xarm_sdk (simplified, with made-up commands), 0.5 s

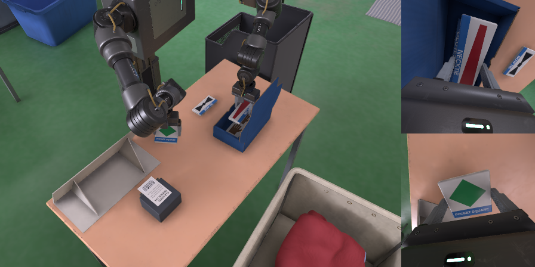R 271 -247 75, 0 0 -100, 87 50 0, 99. L 496 24 129, 0 0 -100, -100 -2 0, 57. Base. Camera 935 -927 1252, -36 51 -78, 82 57 -1
right.set_servo_cartesian([270.8, -247.1, 75.2, -179.9, 0.0, 119.9])
right.set_gripper_position(768)
left.set_servo_cartesian([496.5, 23.8, 129.4, -180.0, -0.2, -88.8])
left.set_gripper_position(443)
base.move(0.0, 0.0, 0.0)

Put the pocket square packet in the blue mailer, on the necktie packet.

right.set_servo_cartesian([270.8, -246.6, 75.4, -179.9, -0.1, 119.9])
right.set_gripper_position(742)
left.set_servo_cartesian([502.8, 18.5, 37.0, -179.8, -0.1, -90.8])
left.set_gripper_position(420)
